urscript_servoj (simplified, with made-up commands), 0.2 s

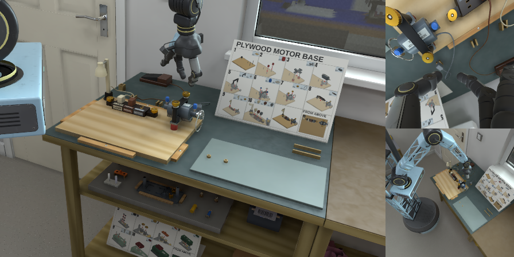R joints -27 41 7 107 -2 19 -71, 642 393 146, 16 18 -97, -26 96 13, 32, tips 0 -29 176, 30 119 162, 0 26 178, -30 125 157. Torso joints 600. Base. Camera 206 -774 615, 33 81 -48, 94 -33 8
servoj([-0.4728, 0.7113, 0.1218, 1.8728, -0.0344, 0.3330, -1.2339])
rq_move(201)
set_thumb([0.000, -0.029, 0.176])
set_index([0.030, 0.119, 0.162])
set_middle([0.000, 0.026, 0.178])
set_ring([-0.030, 0.125, 0.157])
set_torso([0.600])
set_base([0.000, 0.000, 0.0000])

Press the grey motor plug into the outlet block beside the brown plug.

servoj([-0.3671, 0.7357, 0.2069, 1.8299, 0.0032, 0.3781, -1.5063])
set_index([0.030, 0.123, 0.159])
set_base([0.000, 0.000, -0.0003])
